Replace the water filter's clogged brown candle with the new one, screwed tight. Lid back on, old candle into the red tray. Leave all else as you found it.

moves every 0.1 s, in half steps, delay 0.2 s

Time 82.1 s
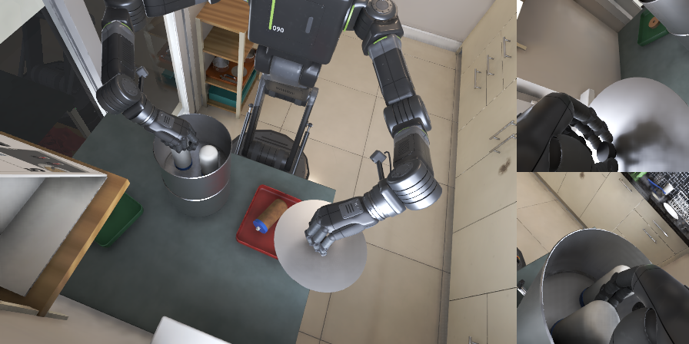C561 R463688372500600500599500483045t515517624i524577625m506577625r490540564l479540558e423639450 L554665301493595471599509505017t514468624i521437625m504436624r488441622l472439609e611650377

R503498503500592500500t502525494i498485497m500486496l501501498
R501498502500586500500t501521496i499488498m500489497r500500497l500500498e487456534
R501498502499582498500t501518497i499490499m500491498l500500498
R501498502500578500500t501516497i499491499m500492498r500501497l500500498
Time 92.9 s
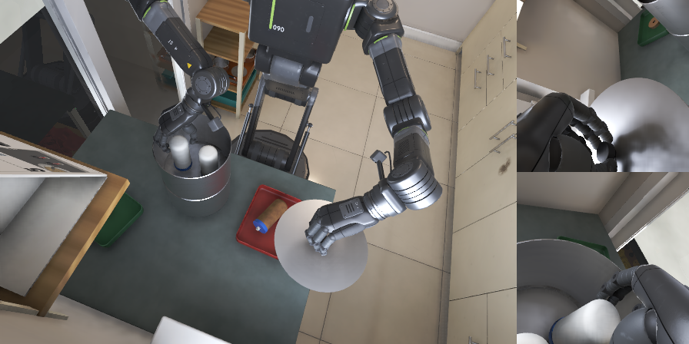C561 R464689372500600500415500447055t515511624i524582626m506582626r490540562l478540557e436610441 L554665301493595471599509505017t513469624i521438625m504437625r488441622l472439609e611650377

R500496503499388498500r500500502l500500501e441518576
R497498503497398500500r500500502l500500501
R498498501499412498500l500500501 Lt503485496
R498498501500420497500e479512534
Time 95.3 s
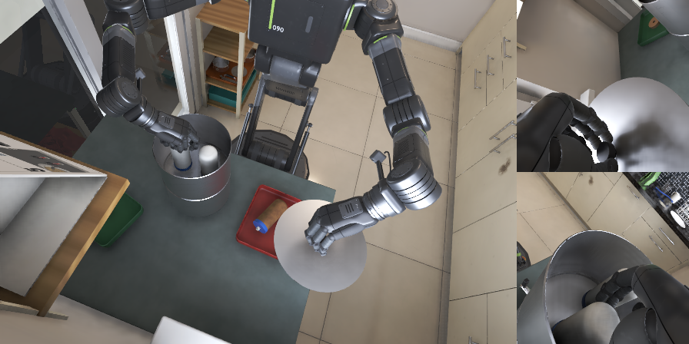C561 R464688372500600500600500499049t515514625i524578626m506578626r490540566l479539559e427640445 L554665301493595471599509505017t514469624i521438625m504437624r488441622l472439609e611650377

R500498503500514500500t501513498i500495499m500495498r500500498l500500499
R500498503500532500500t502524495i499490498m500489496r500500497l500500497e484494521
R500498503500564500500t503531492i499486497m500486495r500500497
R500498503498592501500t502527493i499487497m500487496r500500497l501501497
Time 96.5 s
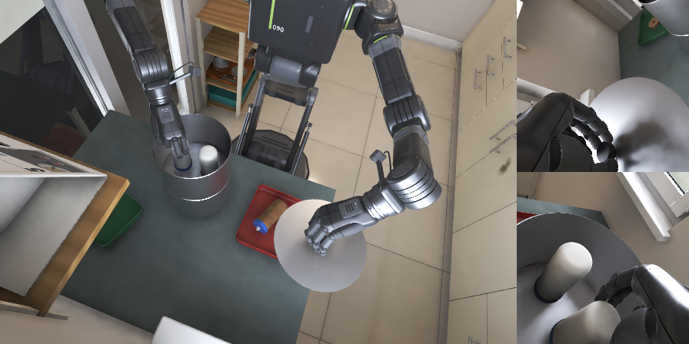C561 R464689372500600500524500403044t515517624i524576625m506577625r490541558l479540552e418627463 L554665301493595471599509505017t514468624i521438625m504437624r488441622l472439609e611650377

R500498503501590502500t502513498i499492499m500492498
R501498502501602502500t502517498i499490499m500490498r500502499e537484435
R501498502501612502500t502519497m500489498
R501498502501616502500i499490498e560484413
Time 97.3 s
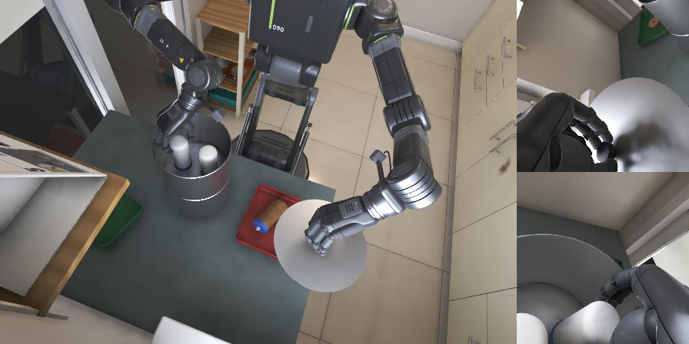C561 R463689372501600499407500463044t515516625i524575625m506576625r490543556l478541551e434623439 L554665301493595471599509505017t514468624i521438625m504437624r488441622l472439609e611650377

R501500504503616500500t501513498i499494499e587464439
R501500504503616500500t502512498m500493498e582472449
R501498504503604500500
R503498503500586500500t502513498i499492499m500492498e541518471
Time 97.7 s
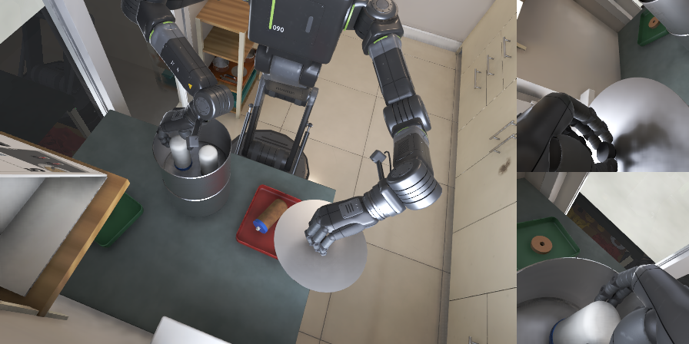C561 R463689372500600500409500542044t515517624i524576625m506576625r490543556l478541551e449618427 L554665301493595471599509505017t514468624i521438625m504437624r488441622l472439609e611650377

R501498504500556500500t501515498i499491499m500491498
R501498504500526500500t501517497i499490499m500490498
Ri499490498
R501498502i499491498
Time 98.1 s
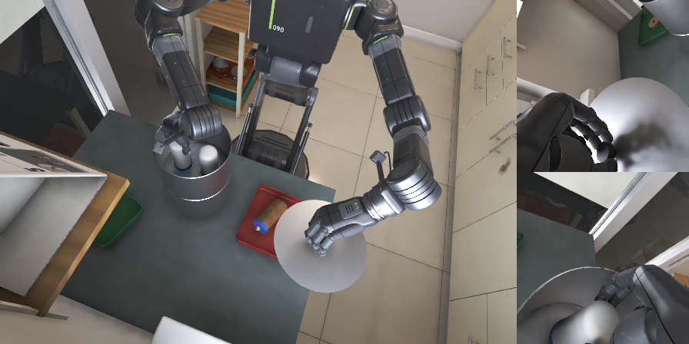C561 R463689372499600500435500576044t515517624i524576626m506576625r490543556l478541551e455621423 L554665301493595471599509505017t514468624i521438625m504437624r488441622l472439609e611650377

Rt501516498m500491498
Rt501515498i499492499
Rt501510498i499494499m500494498
Rt500503500i500498500m500498500
Rt500499500i500501500m500501500
Rt500499500i500501500m500501500
R500498503499496498500t500498500i500502500m500502500
R500498503500484500500t500497500i500502500m500502500
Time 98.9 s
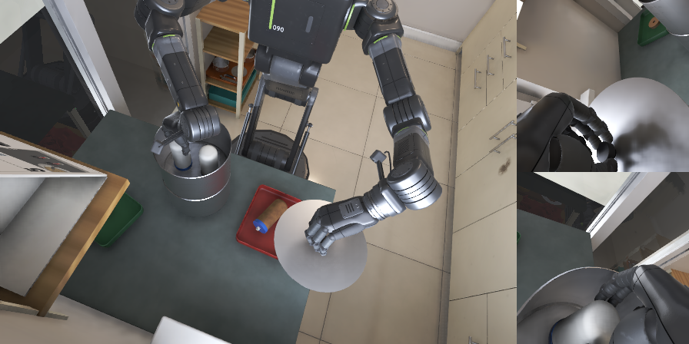C561 R464689372500600500435500576048t516516625i524578625m506578626r490543556l478541551e455621423 L554665301493595471599509505017t514468624i521438625m504437624r488441622l472439609e611650377

R498498504500466500500t500496500i500504500m500504500
R498498504500434500500
R498498504499404498500i500501500r500499501l500499501e469464529
R498496504500390500500r500497503l500499504
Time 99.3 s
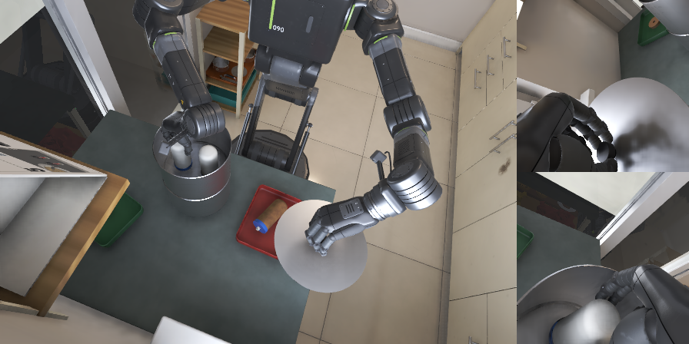C561 R464689372500600500418500558055t515512625i524582625m506582626r490543556l478541551e452618425 L554665301493595471599509505017t514468624i521438625m504437624r488441622l472439609e611650377

R497496505500386500500m500500499
R495498504500386500500r500500502l501499503e443476556
R497500503499388498500r500500502
R497500503499386498500m501502500e432494571
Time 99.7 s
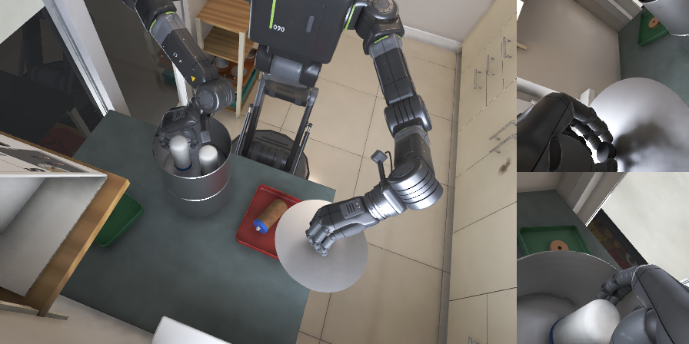C561 R464689372500600500402500482055t516511624i524582625m506581625r490540559l478540555e443612434 L554665301493595471599509505017t514468624i521438625m504437624r488441622l472439609e611650377

R498498504499386498500r500500503l500500501
R500496503499386498500m500500501r500501503l500500502e435510578
R500498503499390498500r500501503
R498496501499400498500r500500502l500500502e456514563
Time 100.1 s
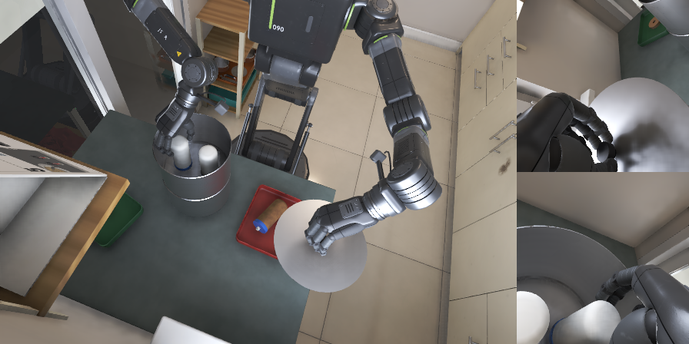C561 R464689372500600501445501417056t516511624i524582625m507583625r491540562l479540557e429612449 L554665301493595471599509505017t514468624i521438625m504437624r488441622l472439609e611650377

R497496503499412498500r499500502
R498496501499420498500l500500501
R498500501499428498500r500500502l500500501
R499498498499432498500e482542513
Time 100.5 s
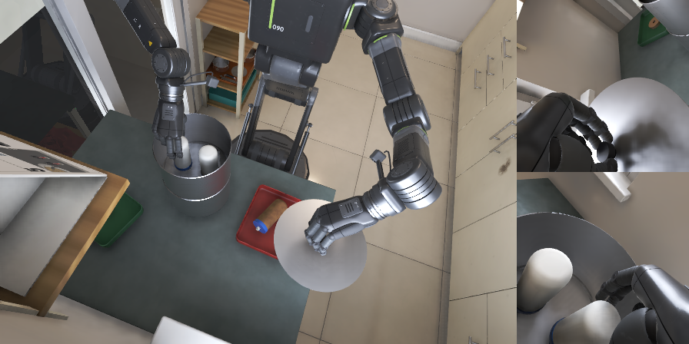C561 R464689373499600501508501400055t516511624i524582625m506582626r490541565l478540559e422614460 L554665301493595471599509505017t514468624i521438625m504437624r488441622l472439609e611650377

R499496498499434498500e480568507
R498498501499428498500e483584499
R500498503499424498500e493588485
R500498503500420500500e504582471
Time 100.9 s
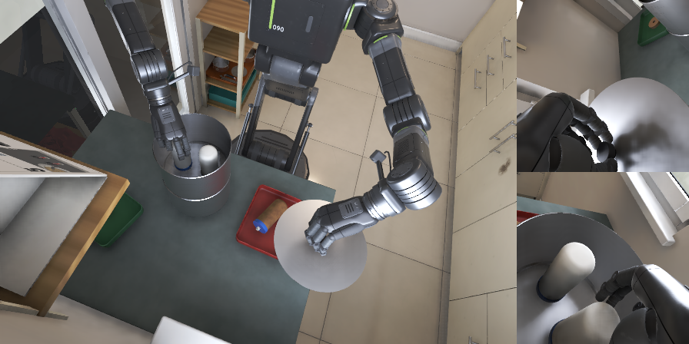C561 R464689372500600500553500415055t516511624i524582625m506582626r490540566l478540559e418626462 L554665301493595471599509505017t514468624i521438625m504437624r488441622l472439609e611650377

R500498503500410500500
R501498502500398500500
R503496500499406498500
R504498502499422498500
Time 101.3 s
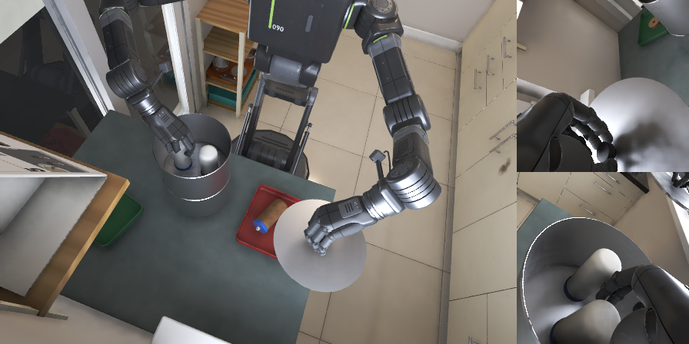C561 R463689372500600501593500463055t516511624i524582625m506582626r490540566l478540559e422639453 L554665301493595471599509505017t514468624i521438625m504437624r488441622l472439609e611650377

R503498503498454501500
R501498504500480503500
hold
hold
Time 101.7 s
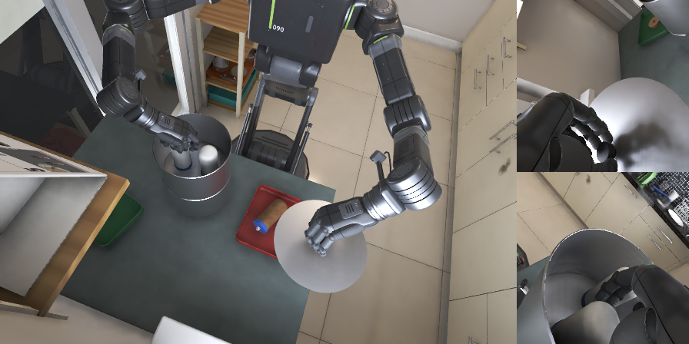C561 R464689372500600500600500499055t516511624i524582625m506582626r490540566l478540559e427641445 L554665301493595471599509505017t514468624i521438625m504437624r488441622l472439609e611650377

hold
R500498500t499505500i499495500m500494500
hold
Rt500505500i500495500m500494500
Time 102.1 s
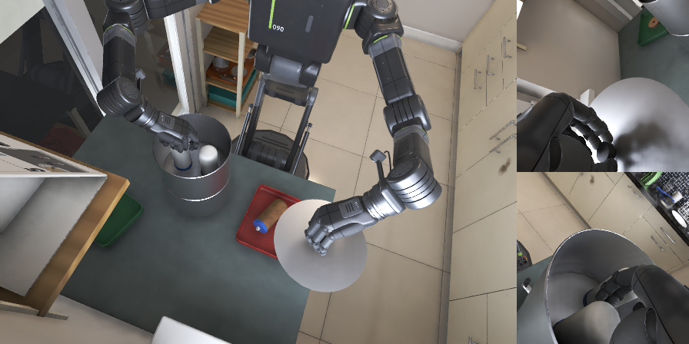C561 R463689372500600500600500499053t515512625i524581626m506580626r490540566l478540559e427641445 L554665301493595471599509505017t514468624i521438625m504437624r488441622l472439609e611650377

R501496504500504500500t500499500i500498500m500498500
R500496503500514500500t501511498i500495499m500494498r500500499l501500499
R500498503500530500500t502524495i499490498m500489496r500500497l501500498e484492524
R500498503500562500500t503532492i498485497m500485495l501500497
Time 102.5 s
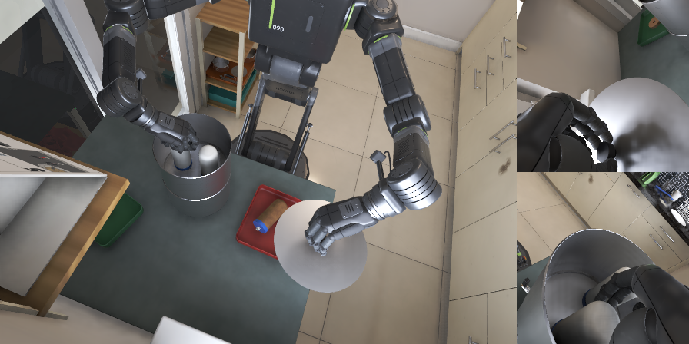C561 R464689372500600500600500495046t515515624i524577625m506576626r490540566l478540559e426641445 L554665301493595471599509505017t514468624i521438625m504437624r488441622l472439609e611650377

R500498503498592501500r500500497
R501496504497600500500t503532491i498484497m499484495r500500497l500500498e460478568
R501496504499594498500r500500497l500500498e476458552
R501498502499586498500r500500497l500500498
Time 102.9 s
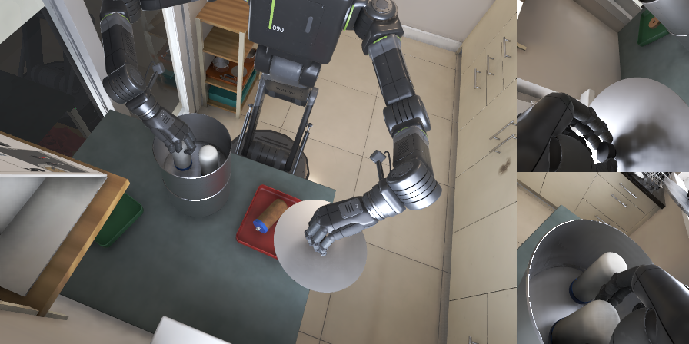C561 R463689372499600500583501444044t515517624i524576625m506576625r490540562l479540556e419637457 L554665301493595471599509505017t514468624i521438625m504437624r488441622l472439609e611650377

R501498502500582500500t503530492r500500497l500501498
R503496503500578500500
R503498503500576500500t502528493i499485497m500485496r500501497l500501498e504468499
R503498503500576500500t502527494m501486496l500501498
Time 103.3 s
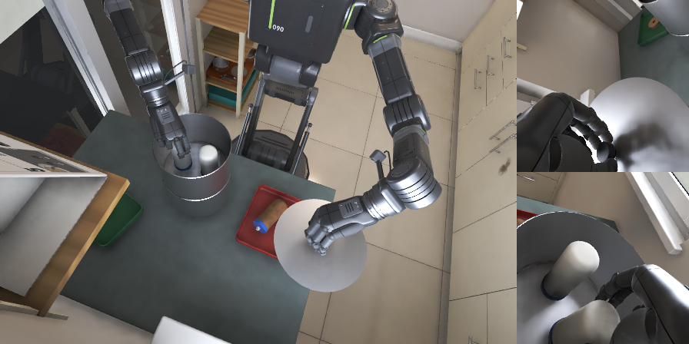C561 R463689372500600501538501407043t515517624i523576625m505575625r490540559l479541553e417629463 L554665301493595471599509505017t514468624i521438625m504437624r488441622l472439609e611650377

R503498503500578500500t502525494i499487497e515476474
R503498500500588500500t502524495i498487498r499501499l500501499
R503498500501602502500m500487496
R503498500501608502500t503524495r499502499e546488421
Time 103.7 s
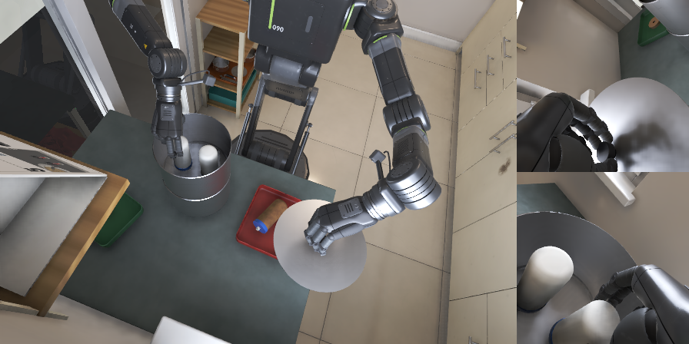C561 R463689372501600500483500402044t514517624i524576625m507576625r490541557l478542551e420625459 L554665301493595471599509505017t514468624i521438625m504437624r488441622l472439609e611650377

R501498502501612502500i499488498
R501498502501614502500t504526495e564490414
R503498503501614502500
R504498502501612502500
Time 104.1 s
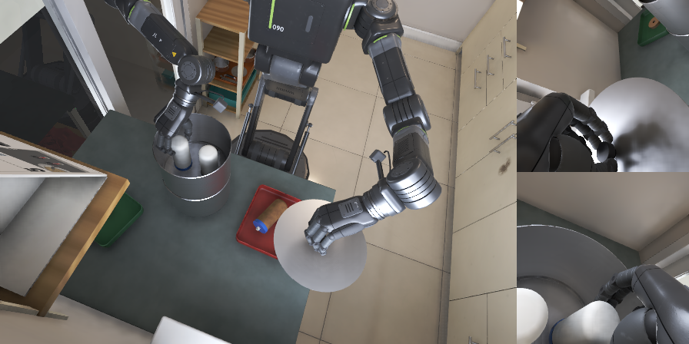C561 R463689372501600499419501442044t514516624i524575625m507575625r490543556l478542551e430623444 L554665301493595471599509505017t514468624i521438625m504437624r488441622l472439609e611650377

R503500503504614502500e577492430
R503500503503612500500e583470437
R501498502503612500500t506524494e581470447
R501498502502600499500e567484459
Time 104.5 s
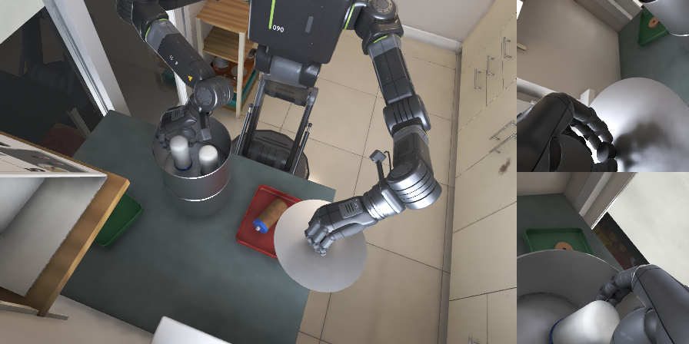C561 R463689372500600499401500516044t513517625i524576625m507576625r490543556l478542551e444621430 L554665301493595471599509505017t514468624i521438625m504437624r488441622l472439609e611650377

R500498503502582499500e549500469
R501498504500554500500t508526494i498487497m498485496
hold
Rt513526494
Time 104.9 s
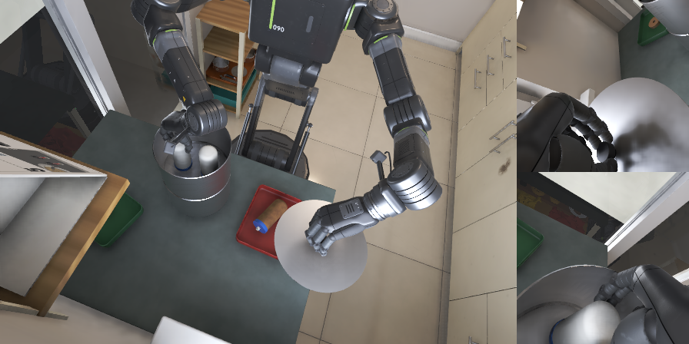C561 R463689372499600500426500567044t509517624i525575625m507576625r490543556l478542551e454619424 L554665301493596471599509505017t514468624i521438625m504437624r488441622l472439609e611650377

hold
hold
Rt514526494i497488498
hold
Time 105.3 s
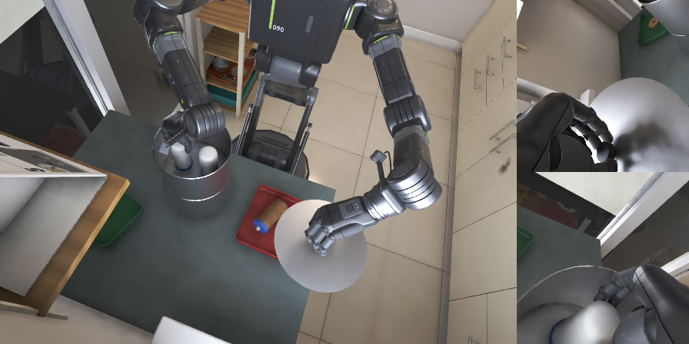C561 R464689372499600500427500568043t511517624i525575625m506576625r490543556l478542551e454619424 L554665301493595471599509505017t514468624i521438625m504437624r488441622l472439609e611650377

R497498503
hold
hold
Rt513525494m500487496
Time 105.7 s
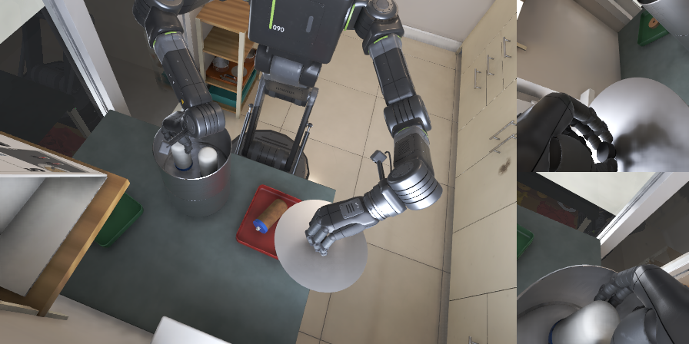C561 R464689372500600500427500568044t512517624i525576625m506576625r490543556l478542551e454619424 L554665301493595471599509505017t514468624i521438625m504437624r488441622l472439609e611650377

Rt509517498i498492499m500491498
Rt502504500i499498500m500498500
Rt500499500i500501500m500501500
Rt500499500i500502500m500501500
Rt501499500i500502500m500502500
Rt501498500i500503500m500502500
R498494504t502494500i500506500m500507500r500499502l500499501 L495496507
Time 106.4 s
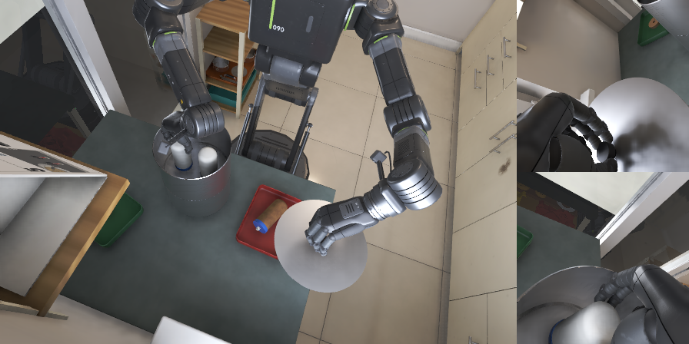C561 R464689372500600500427500569048t511514624i525577625m506578626r490543556l478542551e454619424 L554665301493595471599509505017t514468624i521438625m504437624r488441622l472439609e611650377

R498478504t503493500i500507500m500507500r501497503l501498505e506486500 L485496516500504500500
R498460504t503496500i499505500r500499505l500499503e510472502 L469496532500508500500
R498442504m500503499r500499503l501499505e515456506 L446496551500514500500
R492436506500496500500r500500502l501499504e509456511 L428498566502520499500
